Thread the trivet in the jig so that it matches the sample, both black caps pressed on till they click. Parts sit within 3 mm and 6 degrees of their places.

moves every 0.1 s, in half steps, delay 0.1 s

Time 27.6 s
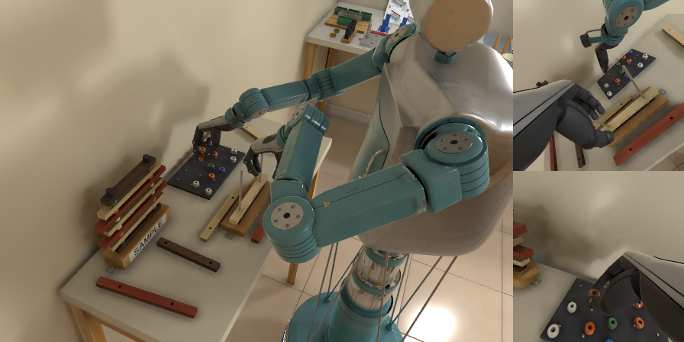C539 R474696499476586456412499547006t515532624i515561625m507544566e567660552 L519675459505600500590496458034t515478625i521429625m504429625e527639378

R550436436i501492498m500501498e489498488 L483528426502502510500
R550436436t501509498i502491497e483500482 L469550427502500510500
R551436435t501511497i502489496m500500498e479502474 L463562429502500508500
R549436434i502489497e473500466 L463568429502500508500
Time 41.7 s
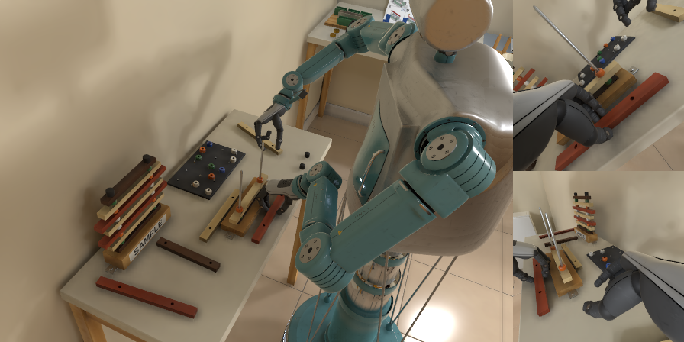C539 R525701521517575436403500475019t515523624i516571625m507543574e596631585 L527716468489599506590512459022t515472625i521434625m504436625e546666382

Lt501492498i500504499m500503499
Lt501485495i499508497m500506497
Lt502480493i499511496m500507497
Li499511496m500507497
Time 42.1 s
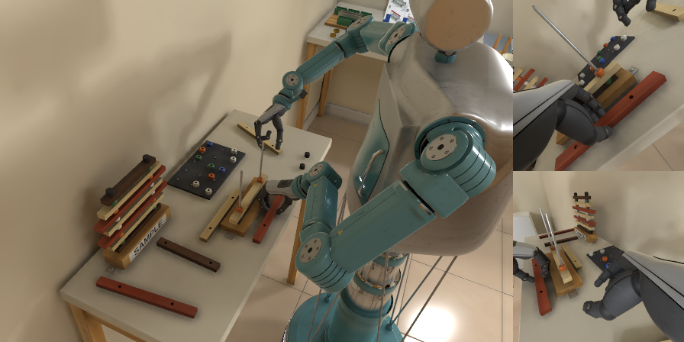C539 R525701522517575436403500475019t515523624i516571625m507543574e597631585 L527717468489599505590512459017t516469624i521437625m504437625e546666383

Lt501481493i500512496m500509497
L498492500
L498476500e487490499
L498454500e482484501
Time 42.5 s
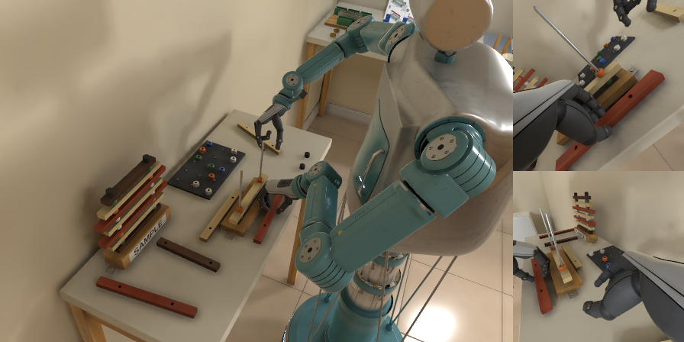C539 R525701521517575436403500475019t515523624i516571625m507543574e597631585 L527715468489599505591512459016t516469624i521437625m503438625e546666383

L496430501e476480502
L488410503e471474507
L479400505e466466513
L473396507e463462518
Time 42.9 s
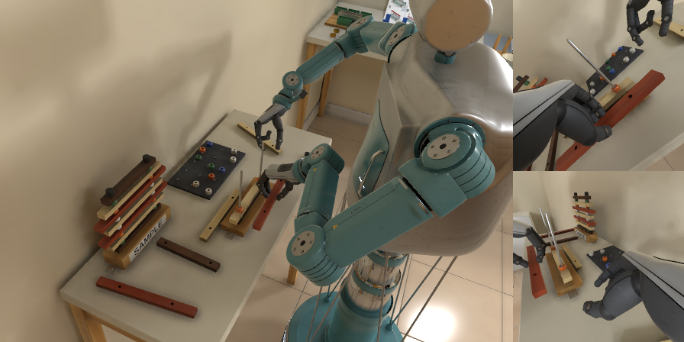C539 R525701521517575436403500475019t515523624i516571625m507543574e597631585 L525700469489599505590512459016t516469624i521437625m503438625e541662383

L471396507e462458520
L470396506e462456520
L472396503e464454520
L468406504e468456521
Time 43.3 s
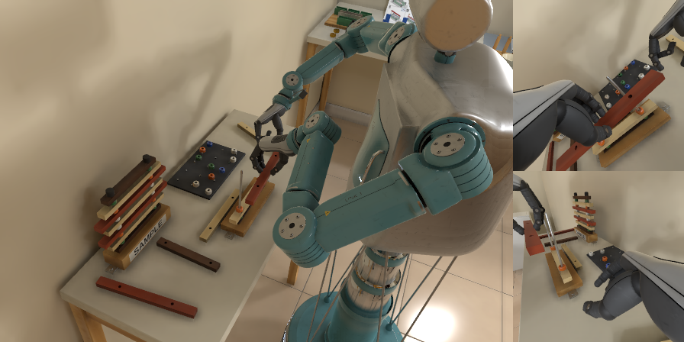C539 R525701521517575436403501475019t515523624i516571625m507543574e597631585 L519676470489599505590512459016t516469624i521437625m503438625e531651388

L459424510e474458519
L458452513
L468482512
L481500507
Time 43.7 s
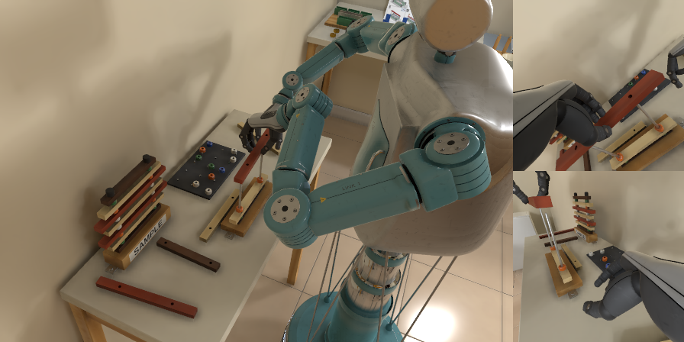C539 R524701522517575436403500475019t515523624i516571625m507543574e597631585 L512665472489599505590512459016t516469624i521437625m503438625e528645391

hold
L498502500500500502500
L500500500
hold
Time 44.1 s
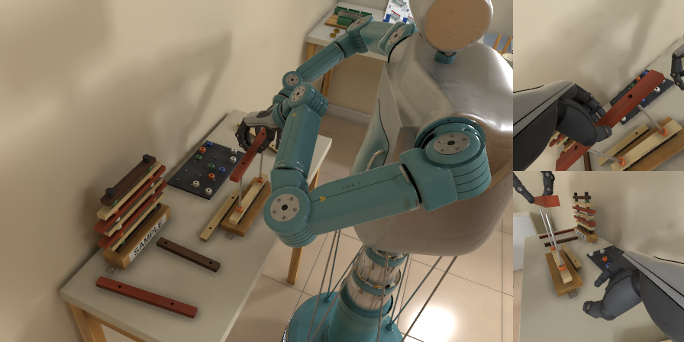C539 R525701521517575436403500475019t515523624i516571625m507543574e596631585 L510665473489599505590512459016t516469624i521437625m503438625e528644391

L500500500
L500504500500504500500
L500508500498508500500t500481494
L502512500498508500500
L500514500500506500500
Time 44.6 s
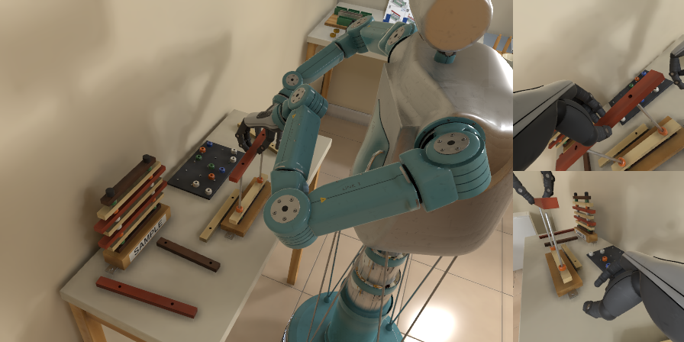C539 R525701521517575436403500475019t515523624i516571625m507543574e597631585 L510666473489599505589513456016t516469624i521437625m503438625e528644390

L500514500
L500512500
L500508500
hold
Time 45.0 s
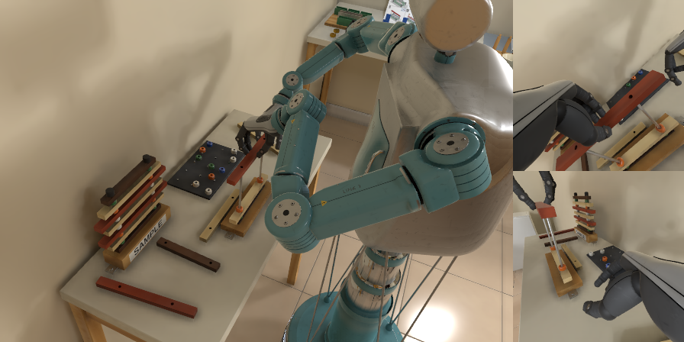C539 R525701521517575436403500475019t515523624i516571625m507543574e597631585 L510669473489599505588513454016t515469624i521438625m503438625e529646389

hold
hold
L500514500
L500532500
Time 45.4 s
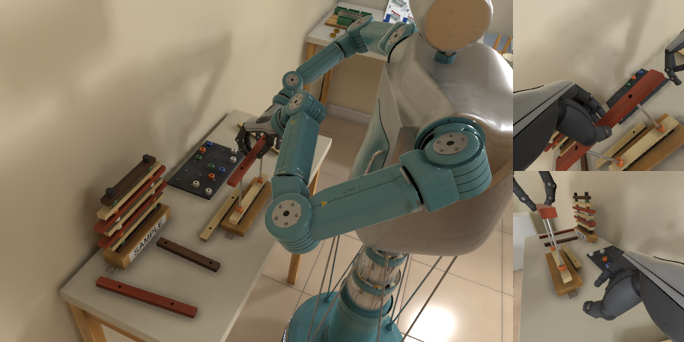C539 R525701521517575436403500475019t515523624i516571625m507543574e597631585 L510669473489599506588513454016t515469624i521438625m503438625e529646389

L500556498498500500500
L500572498
L502582500e521528486
R498498500 L500584500e520526489
